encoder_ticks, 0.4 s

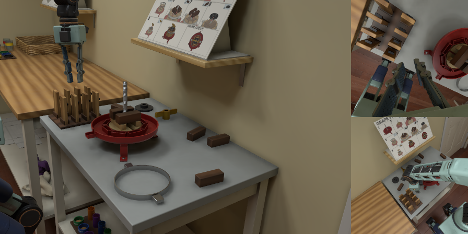R joints -34 6 -11 121 -7 56 -22, 375 111 205, 1 -13 -99, 75 -65 9, 26. Torso joints 295. Base. Camera 19 -1106 550, 51 77 -37, 84 -54 5
1662,2117,1919,3421,1967,2684,1796,26,295,0,0,2048

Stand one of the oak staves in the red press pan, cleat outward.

1676,2097,1969,3466,2029,2639,1405,26,295,0,0,2048
